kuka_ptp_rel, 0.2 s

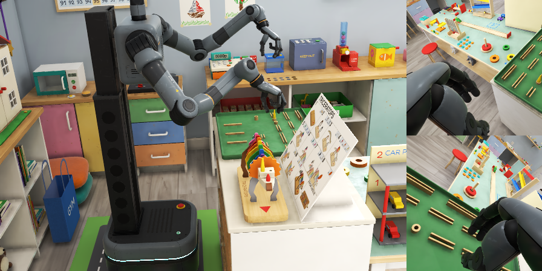R joints 28 31 -41 107 9 -83 58, 600 -120 112, 4 -2 -100, 99 -12 5, 30, tips 16 23 123, 26 70 125, 6 70 125, -13 40 67. L joints 39 37 0 91 60 -97 7, 633 274 255, -21 -24 -95, -92 36 12, 42, tips 17 -17 124, 26 -76 125, 6 -76 124, -13 -40 66. Torso joints 635. Base. Camera 344 -1961 814, -2 92 -40, 100 0 -6

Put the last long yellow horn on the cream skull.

R: PTP_REL {A1 3.03, A2 -4.78, A3 -3.76, A4 -5.64, A5 -1.90, A6 2.68, A7 0.65}
L: GRIP(42.2)
